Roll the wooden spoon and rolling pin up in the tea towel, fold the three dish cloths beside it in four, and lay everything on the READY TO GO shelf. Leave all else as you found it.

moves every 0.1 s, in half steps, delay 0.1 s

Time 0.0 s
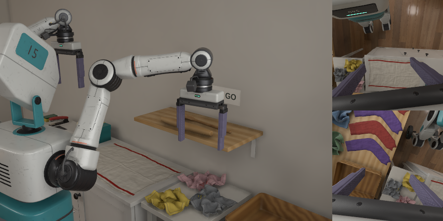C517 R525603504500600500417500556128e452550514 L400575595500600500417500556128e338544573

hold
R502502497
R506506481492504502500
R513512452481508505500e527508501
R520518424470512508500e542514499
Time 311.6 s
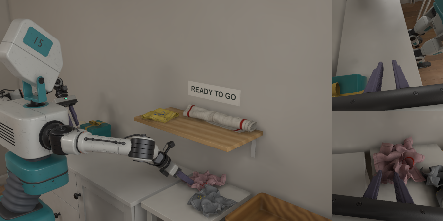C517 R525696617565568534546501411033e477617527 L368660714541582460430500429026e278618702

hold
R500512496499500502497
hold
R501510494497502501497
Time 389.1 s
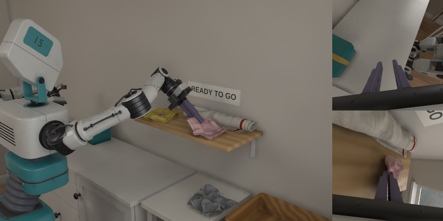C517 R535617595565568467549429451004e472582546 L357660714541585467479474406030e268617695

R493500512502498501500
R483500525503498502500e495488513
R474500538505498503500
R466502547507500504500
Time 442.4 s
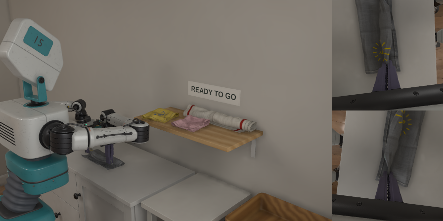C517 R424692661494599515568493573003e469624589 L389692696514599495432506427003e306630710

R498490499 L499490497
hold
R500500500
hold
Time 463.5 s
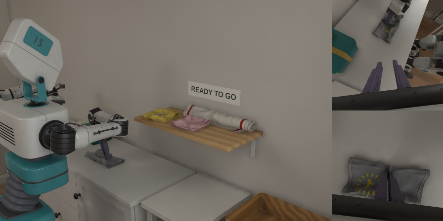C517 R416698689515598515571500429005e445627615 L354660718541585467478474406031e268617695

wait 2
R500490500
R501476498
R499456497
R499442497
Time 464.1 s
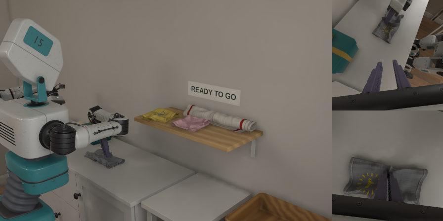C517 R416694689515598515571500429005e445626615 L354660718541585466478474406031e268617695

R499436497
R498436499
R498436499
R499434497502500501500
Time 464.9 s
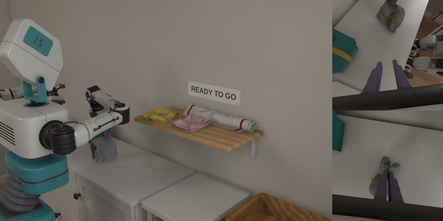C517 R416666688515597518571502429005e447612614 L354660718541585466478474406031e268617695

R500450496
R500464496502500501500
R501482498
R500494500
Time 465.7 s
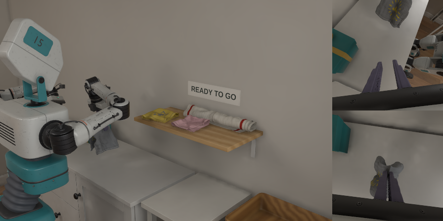C517 R416656687514597519570503429005e447605613 L354660718541585466478474406031e268617695

hold
hold
hold
hold
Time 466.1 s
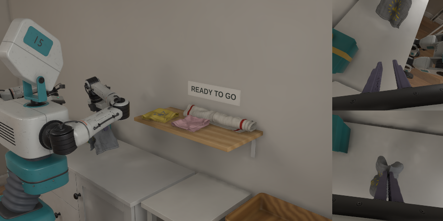C517 R416656687514597519570503429005e447605613 L354660718541585467478474406031e268617695

hold
hold
hold
hold
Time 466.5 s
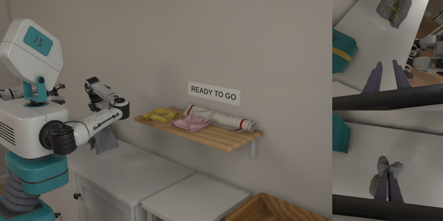C517 R416656687514597519570503429005e447605613 L354660718541585467478474406031e268617695

hold
hold
hold
hold
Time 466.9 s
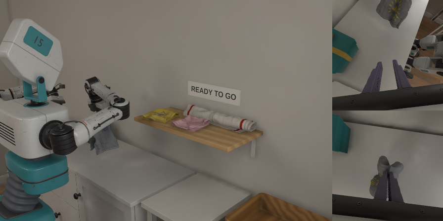C517 R416656687514597519570503429005e447605613 L354660718541585467478474406031e268617695

hold
hold
hold
hold
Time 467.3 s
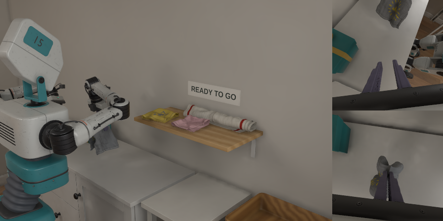C517 R416656687514597519570503429005e447605613 L354660718541585466478474406031e268617695

hold
hold
hold
hold
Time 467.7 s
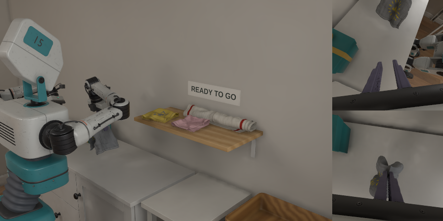C517 R416656687514597519570503429005e447605613 L354660718541585466478474406031e268617695

hold
R500498500
R499486497501500498500
R496470495503500499500
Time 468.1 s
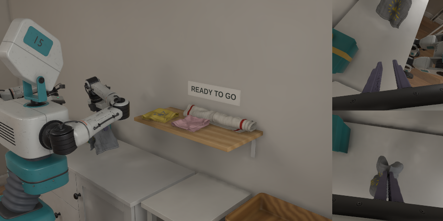C517 R416656687514597519570503429005e447605613 L354660718541585466478474406031e268617695

R493450492504500500500
R494432487505500499500
R496418484507500500500e502448485
R497410482507500500500e501436478
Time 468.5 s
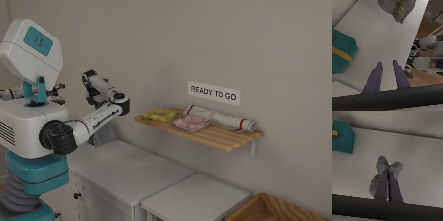C517 R415643684515596523571505429005e447600611 L354660718541585466478474406031e268617695

R501408482508500498500e502430469
R506408485508500498500e497430468
R511408485508502498500e495442472
R515408486506502497500e491442467
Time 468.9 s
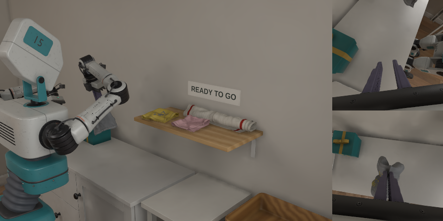C517 R415623681517594529571509430005e447585605 L354660718541585466478474406031e268616695

R523406483506500497500e489438464
R531400481506500494500e487436458
R540400479506500494500e486440455
R546404476506502494500e490450457
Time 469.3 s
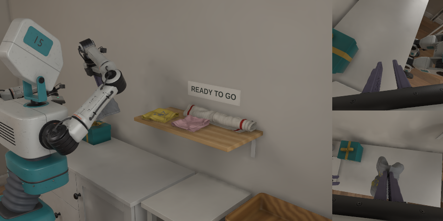C517 R421602677520592533571510430005e445572598 L354660718541585466478474406031e268617695

R550414473506502494500e492456454
R553426472507502492500e498464455
R556444470506500494500e509480459
R560462467503500495500e515484458
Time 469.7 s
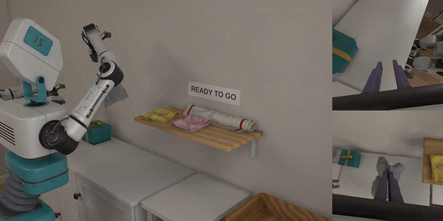C517 R432584671524589538570510430005e443562588 L354660718541585466478474406031e268616695

R569476468500502493500e515486458
R575484465495502493500e517492466
R585488464492500493500
R594490461492500493500e520500465
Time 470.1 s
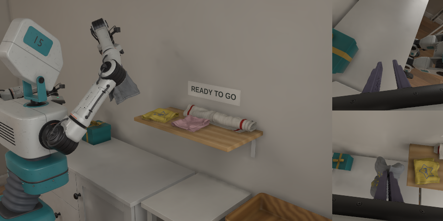C517 R447579663528589536571506430005e447560579 L354660718541585467478474406031e268616695

R595490458495500493500e518498460
R593490454495500493500e519502463
R589494449492500493500e522506466
R585496447492502493500
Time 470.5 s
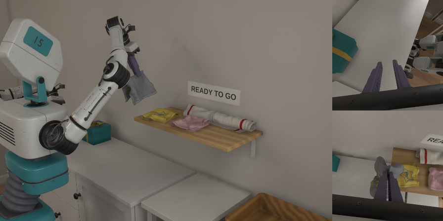C517 R468577653532589532571499430005e451560572 L354660718541585467478474406031e268617695

R581498443493502492500
R576500440492500491500e515502453
R574500439492500491500e510498455
R572500438492500491500e512504459
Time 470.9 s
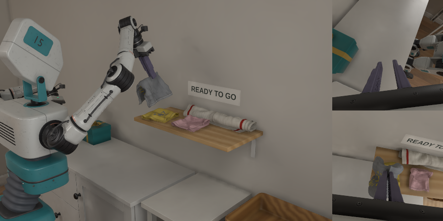C517 R485577641538589527571491430005e456561563 L354660718541585466478474406031e268616695

R573502436492500491500
R574502434491500492500
R574502434491502492500
R574500434492502491500
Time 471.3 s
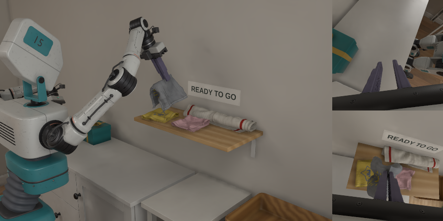C517 R501577626543588521570482431005e459563554 L354660718541585466478474406031e268616695

R573500433492500491500
R573502433493500492500
R572502435492500491500
R572502435492500491500
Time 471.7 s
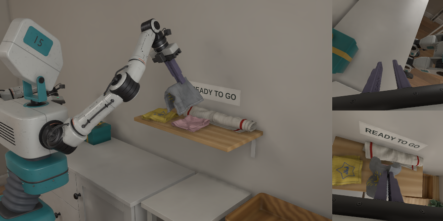C517 R517577611548586516569474432005e462566547 L354660718541585466478474406031e268616695

R572504435490502490500
R573506433487502490500
R573508433487502490500
R570510434488502489500e504510477
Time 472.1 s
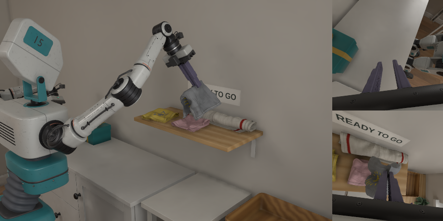C517 R533578597554584509566464434005e464569543 L354660718541585467478474406031e268616695

R570512434486502488500
R571512432485502489500
R571516432485502489500
R570516434486502488500
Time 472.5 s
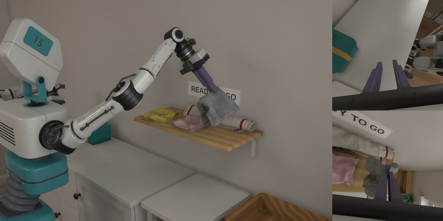C517 R549581582560580500562453438005e465572539 L354660718541585466478474406031e268617695

R562514439488500489500
R552512449489500491500
R540510463492502493500
R528508475494502494500
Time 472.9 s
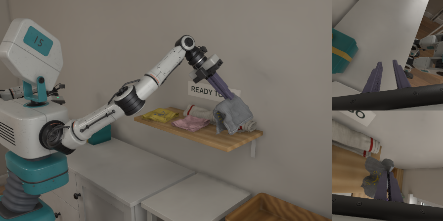C517 R561584569566575492558443442005e467576536 L354660718541585467478474406031e268617695

R515504486
hold
hold
hold
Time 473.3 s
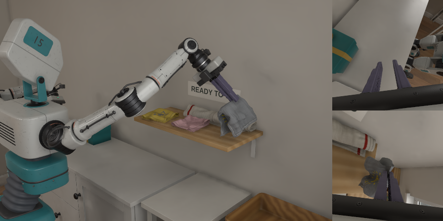C517 R564585567567573491557441443005e468577536 L354660718541585467478474406031e268617695

hold
hold
hold
hold
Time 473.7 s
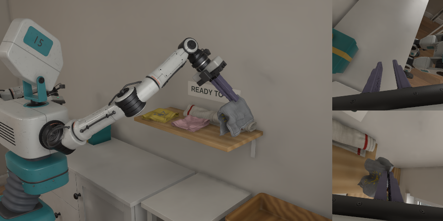C517 R564585567567573491557441443005e468577536 L354660718541585467478474406031e268617695

hold
hold
hold
hold
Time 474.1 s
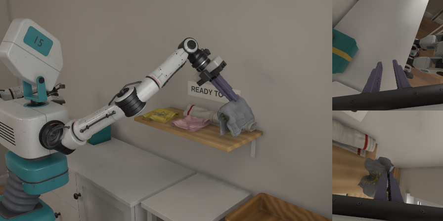C517 R564585567567573491557441443005e468577536 L354660718541585466478474406031e268617695

hold
hold
hold
hold
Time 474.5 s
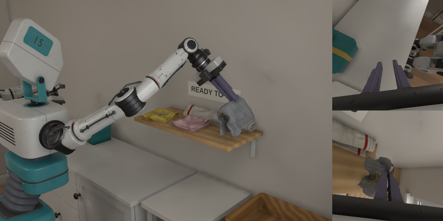C517 R564585567567573491557441443005e468577536 L354660718541585466478474406031e268617695

hold
hold
hold
R509502492498500499500
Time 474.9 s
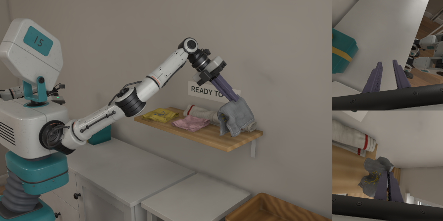C517 R564585567567573491557441443005e468577536 L354660718541585466478474406031e268617695

R518504480497500498500
R529508470495502497500
R537512464491502495500
R543518460490502494500
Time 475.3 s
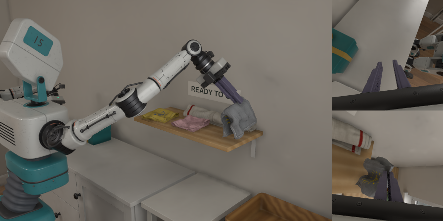C517 R569586562568572488556438444005e468577536 L354660718541585467478474406031e268617695

R543524460488502493500
R536530465489502491500
R529534470489502491500
R521540480490504494500
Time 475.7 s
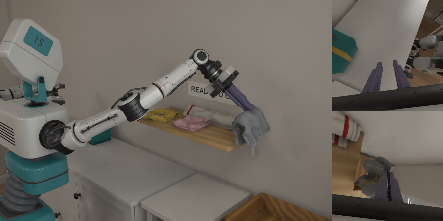C517 R577592554572567481551431449005e470581535 L354660718541585466478474406031e268617695

R514546487491504495500
R509552492492504498500
R506556494
R495552509496504502500
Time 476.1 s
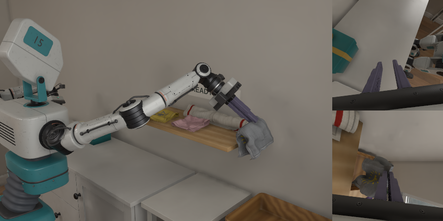C517 R580603551573564475548426452005e472586531 L354660718541585467478474406031e268617695

R483544522496504502500
R470534536497504505500
R462528543499506506500
R459520548503504506500
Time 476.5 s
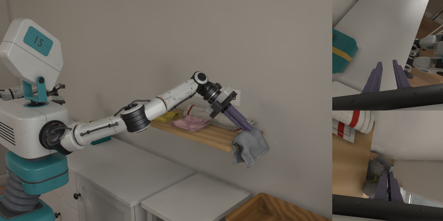C517 R576612557570565471548426452005e473589530 L354660718541585467478474406031e268617695

R460514546505502507500
R459510543504502509500
R458508545506502510500
R457506547507500508500
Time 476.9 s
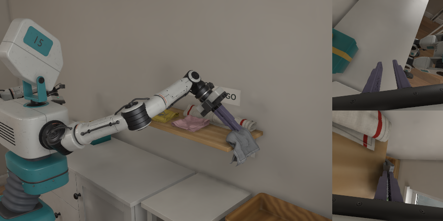C517 R567615567566569471551430449005e473588532 L354660718541585467478474406031e268617695

R456506544507500508500e497488510
R458508545507502508500e497486514
R458508545507502508500
R460508546505500507500
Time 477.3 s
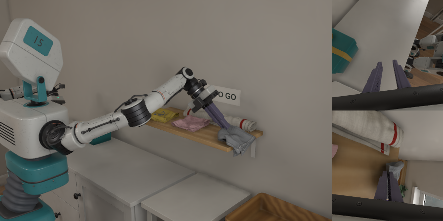C517 R558616577562575475554436445005e473586535 L354660718541585467478474406031e268617695

R461508544505500507500
R464508539505502507500
R469508535503500506500
R475508527502500504500
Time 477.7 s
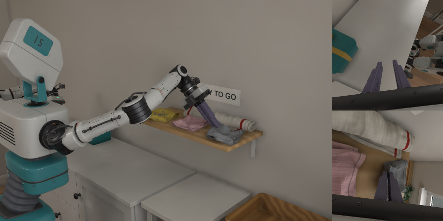C517 R549618586558578477557441443005e473585539 L354660718541585466478474406031e268616695

R485504519502500504500
R492502509
hold
R500500500
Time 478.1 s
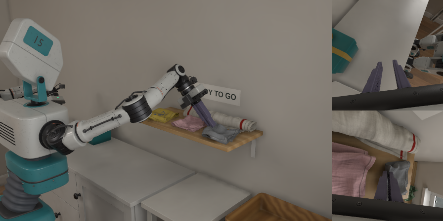C517 R546619590556580478559443442005e473584541 L354660718541585466478474406031e268616695

hold
R500500500500500500515
hold
hold
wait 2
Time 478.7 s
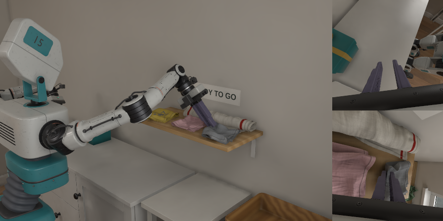C517 R546619589556580478559443442020e473584541 L354660718541585467478474406031e268616695

hold
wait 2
R493484505
R483470509
R473456510
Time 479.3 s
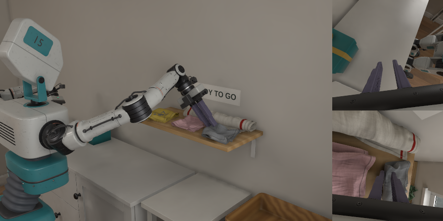C517 R546618590556580478559443442020e473584541 L354660718541585467478474406031e268616695

R467450509503500499500
R463452509514500503500
R459458507524500507500
R456464500528498507500
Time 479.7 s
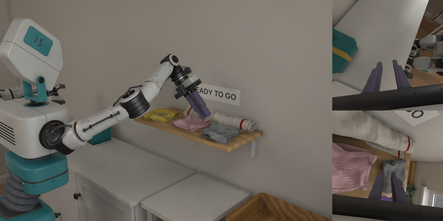C517 R539608592556581482559446440020e471580541 L354660718541585466478474406031e268616695

R452466496531498506500
R450470490530500508500e488506445
R451476486528498507500
R458484485524498507500
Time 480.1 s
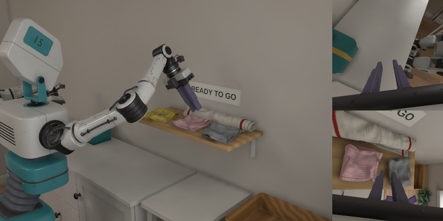C517 R529600591552586502562464430020e469581530 L354660718541585466478473406031e268617695

R468490487518500505500
R483496493
hold
hold
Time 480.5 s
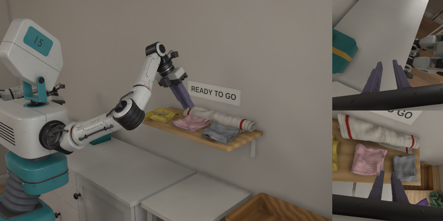C517 R522598589549586513563475427020e468584523 L354660718541585466478474406031e268617695

hold
R504502498497494501514
R508502493495490501500
R514502487491484500500
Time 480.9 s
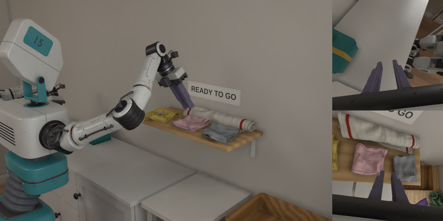C517 R522598589549586513565475428020e468584523 L354660718541585466478474406031e268617695

R516504484488478500500
R518506480486474501500
R522506478484470500500
R524506479482468499500
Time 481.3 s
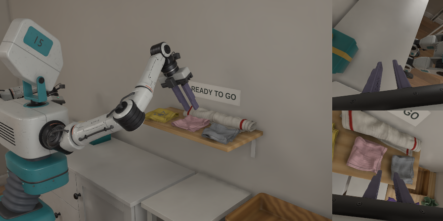C517 R525598585546588513575470441034e468585522 L354660718541585467478474406031e268617695

R524506479482468499500
R524508479482468499500
R522508478482468499500
R522508478484468500500
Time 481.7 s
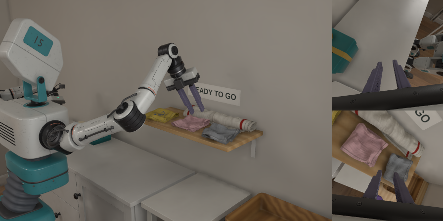C517 R530600580543589513586463466034e468585522 L354660718541585466478474406031e268617695

R524510479484470500500
R523510481482470499500
R523510481482468499500
R521508480481468501500
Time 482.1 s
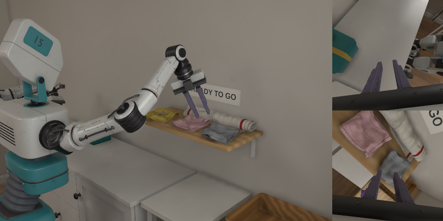C517 R535602576540591511592461492034e469586523 L354660718541585467478474406031e268617695

R521510480483468502500
R522510482483468502500e500492509
R523510481483468502500e499490511
R521508480485468503500
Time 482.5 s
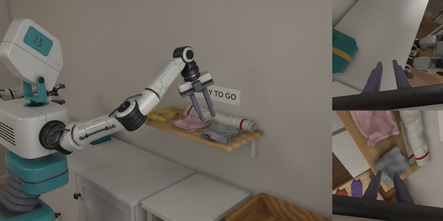C517 R540604571536593508591463519034e469585525 L354660718541585467478474406031e268617695

R523510481485468503500
R523512481485468503500
R522514482483468502500
R521514484483468502500
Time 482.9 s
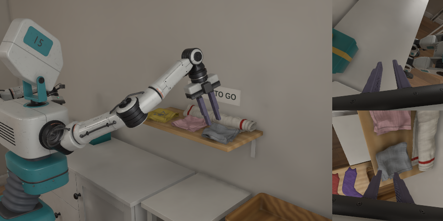C517 R545607567532595506584469545034e470584529 L354660718541585467478474406031e268617695

R520518486485468503500
R519520488485470503500
R518526489487474502500
R517536494493484500500
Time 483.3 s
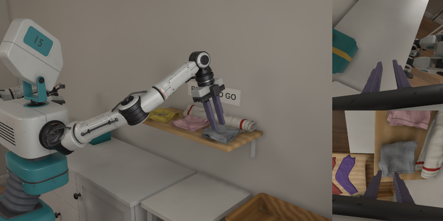C517 R549610564529596502571477567034e471583533 L354660718541585467478474406031e268617695

R515546497
R513542501
R509532500
R504516500
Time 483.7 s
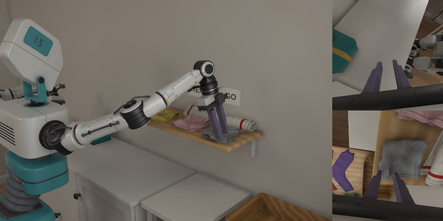C517 R552619563528596501566480573034e473587532 L354660718541585467478474406031e268617695

hold
hold
R499502502500500500497
R500504500
hold
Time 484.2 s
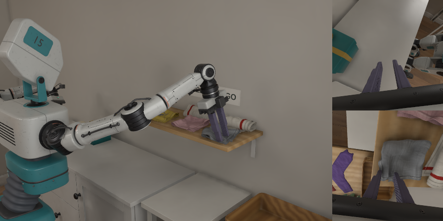C517 R553621563529596501566480572034e473588531 L354660718541585466478474406031e268617695

hold
hold
R500500500500500500497
hold
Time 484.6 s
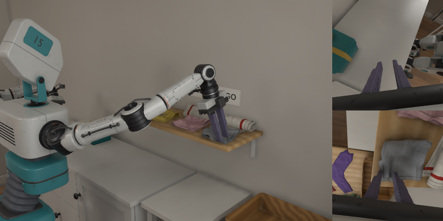C517 R553622563529596501566480572031e473589531 L354660718541585466478474406031e268617695

R501500503500500500497
hold
R500500500500500500497
hold
